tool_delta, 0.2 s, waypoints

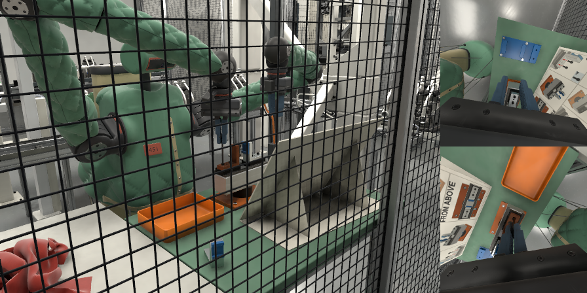R -1 279 1045, 0 100 0, -98 0 20, 5. L 187 243 1255, 0 100 0, 65 0 -76, 25. Camera 1310, -1 28 96, 100 2 0

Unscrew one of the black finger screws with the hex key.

R501497501501499441496 L499500500
